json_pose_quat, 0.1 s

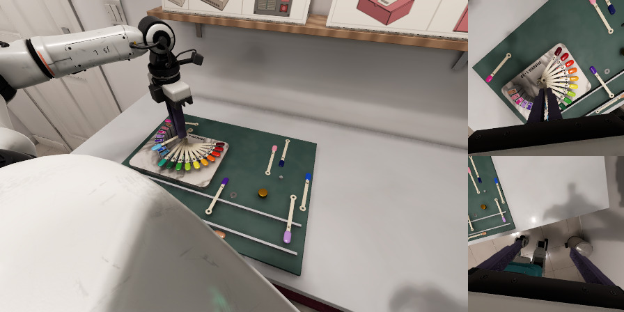R 325 -152 301, 0 0 -100, 0 -100 0, 128. L 366 499 105, 1 0 -100, -9 -100 0, 8. Base. Camera 128 55 500, 50 48 -72, 69 -73 0
{"right": {"position": [0.325, -0.152, 0.301], "rotation": [0.001, -1.000, 0.000, 0.000], "gripper": 0.128}, "left": {"position": [0.366, 0.499, 0.105], "rotation": [0.000, 0.999, -0.044, 0.003], "gripper": 0.008}, "base": [0.000, 0.000, 0.000]}

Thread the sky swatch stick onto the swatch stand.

{"right": {"position": [0.326, -0.152, 0.301], "rotation": [0.000, -1.000, 0.000, 0.000]}, "left": {"position": [0.354, 0.514, 0.105], "rotation": [-0.003, 1.000, 0.030, 0.000], "gripper": 0.000}}
